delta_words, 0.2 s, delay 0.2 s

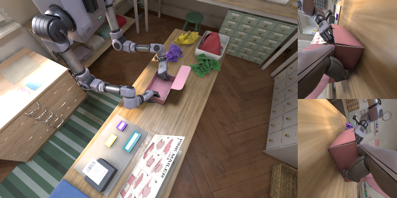R 25 843 475, 64 76 -5, 36 -24 90, 18, tips 14 35 123, 22 69 125, 5 67 126, -12 66 122, -32 64 110. L 125 850 676, 55 78 -29, 45 1 89, 4, tips 13 -38 123, 21 -57 123, 5 -57 125, -12 -58 121, -30 -57 109. Base. Camera 1669, -2 87 50, 100 2 0

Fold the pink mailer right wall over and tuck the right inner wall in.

R down 2 away 1 tipnear 10 tipleft 4 close 14t503504499i500497499m500493497r500498499l500499500 L left 1 down 5 tipaway 0 close 4t504476489i499510496m500507497r500503499l502503499 B500500500
